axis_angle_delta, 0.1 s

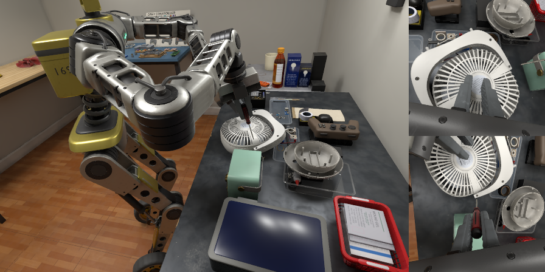R 413 -255 939, 27 0 -96, 95 -17 27, 14. L 456 -140 867, 48 -47 -74, -70 -71 0, 16. Base. Camera 184 -796 1271, 15 81 -57, 97 -24 -8

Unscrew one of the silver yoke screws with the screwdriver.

right position: 0.0 0.0 0.0; rotation: 0.27 0.00 -0.96 25.4; gripper: 0.1
left position: 0.0 0.0 -1.0; rotation: -0.07 0.69 0.72 0.1
base: 0.0 0.0 0.0
